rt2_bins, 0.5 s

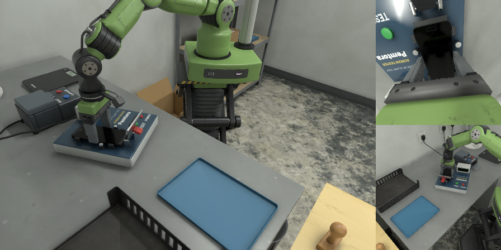R 365 -395 69, 1 -1 -100, 95 -31 1, 70. Camera 1009 -191 568, -80 9 -60, 8 100 4

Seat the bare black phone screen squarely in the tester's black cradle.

0 128 128 132 128 128 128 23
